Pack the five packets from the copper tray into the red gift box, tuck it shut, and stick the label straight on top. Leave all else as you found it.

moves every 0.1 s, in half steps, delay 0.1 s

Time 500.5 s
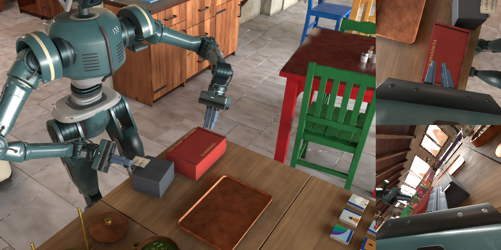C534 R452716503593500464472564428000e348682481 L520705542478590461416503554013e521663637

hold
hold
R500498500511500496500
R500494500522500492500
R500490500530500489500
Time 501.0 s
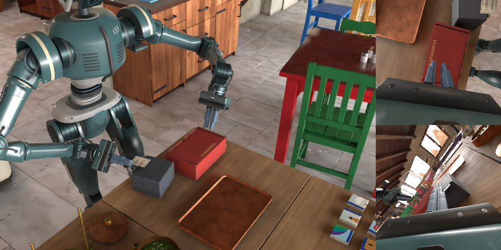C534 R452715503593500464473568432000e348682481 L520705542478590461416503554013e521663637

R500488500531500487500
R500488500534500487500e499492494
R498490499534500487500
R498490499536500485500
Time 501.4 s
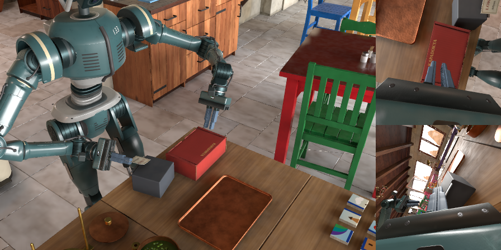C534 R452713503593501464480584450000e347681480 L520705542478590461416503554013e521663637

R497490497536500485500
R497490497534500487500
R497490497534500487500
R497490497536500485500
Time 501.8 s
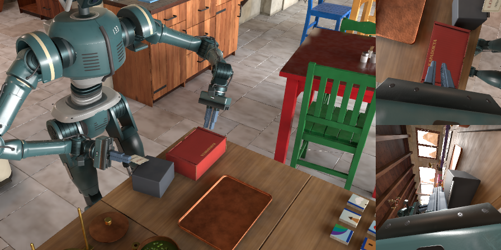C534 R452711502593501464489596473000e346680480 L520705542478590461416503554013e521663637

R497490497534500487500
R497492497530500489500
R497494497526500490500
R498498499515500494500
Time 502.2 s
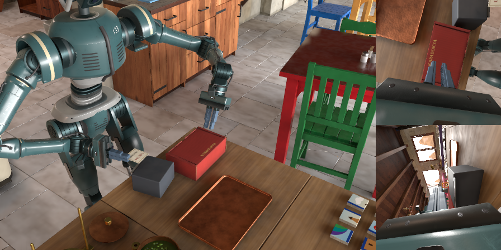C534 R451709502593501464498600496000e344679480 L520705542478590461416503554013e521663637

hold
hold
hold
hold
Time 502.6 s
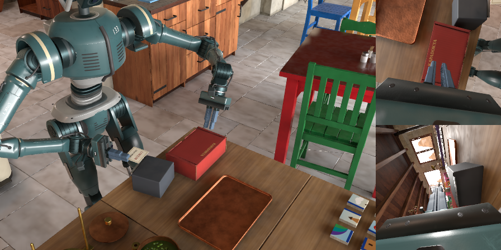C534 R451709502593501464499600500000e344679480 L520705542478590461416503554013e521663637

R521498512503502505500e521514499
R544498526507506511500e542532506
R566498539509508518500e565552515
R577500545511508522500e582560526
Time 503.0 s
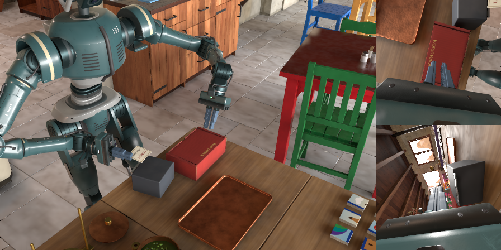C534 R455709504593505463496600502000e348682481 L520705542478590461416503554013e521663637

R584502549511508522500e597562533
R587504551510508519500e605556542
R587508551510508519500e610548549
R586508550510508519500e609538553
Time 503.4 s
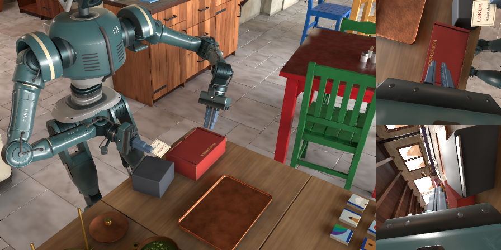C534 R474709515588522457481597511000e373697490 L520705542478590461416503554013e521663637

R587508551509508520500e611530560
R586506553509508520500e608518563
R583506550510508519500e602508565
R580504548510508516500e594500565
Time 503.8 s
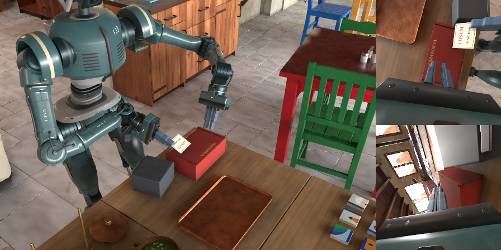C534 R490711524581536454469593518000e390701500 L520705542479590461416503554013e521663637

R565504541507506514500
R549502532507504511500
R526502516
hold
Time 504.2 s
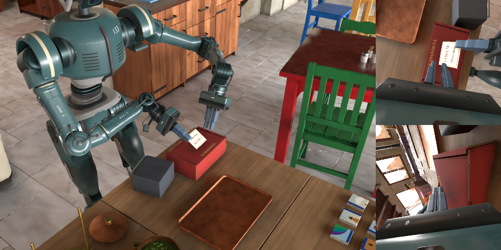C534 R504712533575546453461589525000e406700512 L520705542478590461416503554013e521663637

R500500500500500500500
hold
R500500500
hold
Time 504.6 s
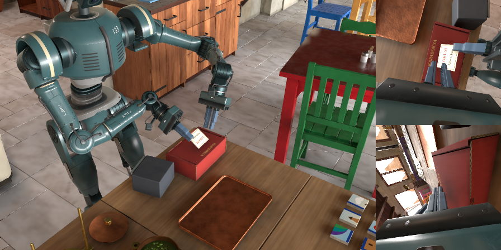C534 R505712534574547453460588526000e408700513 L520705542478590461416503554013e521663637

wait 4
R500512497 L495512488500500497500
R499524494500498500500 L486526476498500496500
R501530493 L480534468498500496500
R499526494500498500500 L480532468497500495500
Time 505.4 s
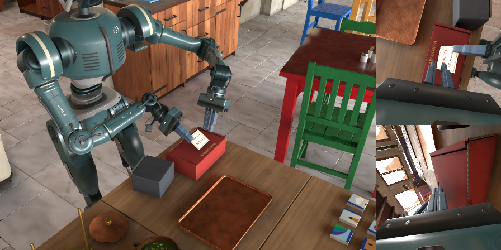C534 R505714533575547453460588525000e407700512 L519707539480590461416505554013e521665635

R498522499500498500500 L483532470
R497518500 L486532476497500497500e497512482
R499510502 L491532482
L495530491
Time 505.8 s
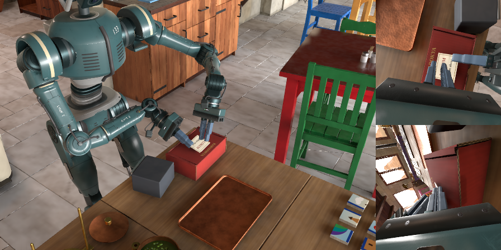C534 R505719533575547454460588525000e405701512 L516714533482589459416508554013e520668631

L497526495
L498522496
L500518497
L500514500
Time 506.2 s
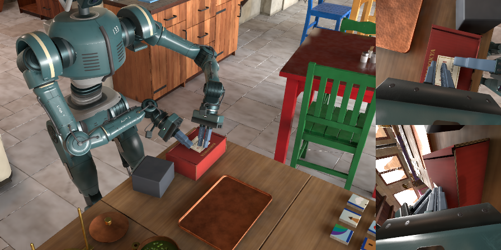C534 R505719533575547454460588525000e405701512 L515720532482589459416508554013e519671629

L500512500
L502512501501500498500
hold
hold
R500498500500500500513
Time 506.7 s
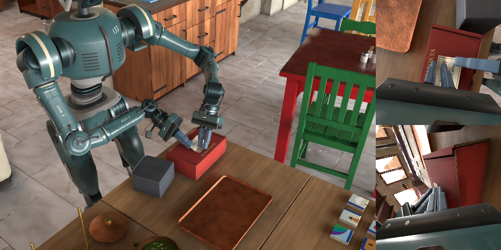C534 R505719533575547454460588525000e405701512 L515720532482589458416509554013e519671629

R500496500
R497494500
R491500505
R479498513
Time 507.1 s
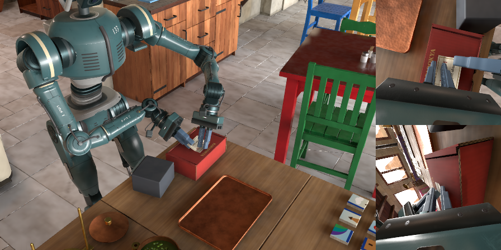C534 R505718532575547454460589525012e405701512 L515720532482589458416509554013e519671629

R470494517
R468478520
R468464517500500503540
R462456505504496508540
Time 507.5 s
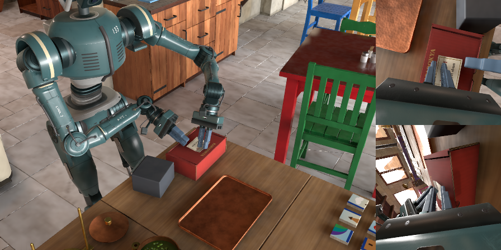C534 R500716536575547454460588525013e402702513 L515720532482589458416509554013e519671629

R456460487507492516540e487494469 L500510500
R454472467511488525540e483488452 L499500502505500504500
R458482457513484529540 L493490505508500509500
R457486452516482531535 L475490518510500513500
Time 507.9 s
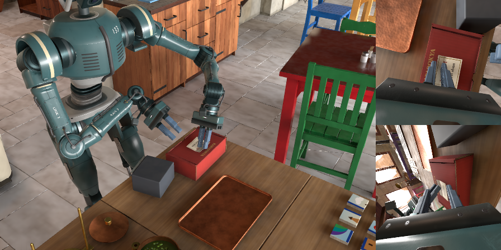C534 R490708533571559462447581527050e398701504 L515720532481590460416506554013e519671628

R454486452516482531500 L459494528509500515500
R454486452516484531500 L467510522
R454486455514484530500 L488520508502500501500
R461488460512486526500 L499518502493500486500
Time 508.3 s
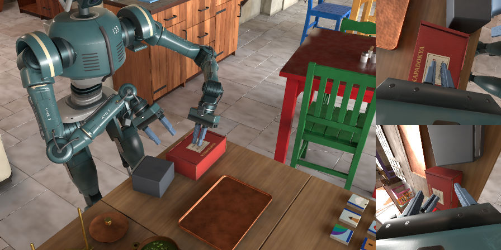C534 R480705523559577478428563527080e394696494 L508720536474590464416497554013e519671631

R470492470509490520500 L499508502487500479500
R483496483505494512500 L499498502488500483500
L496490499
L485488480
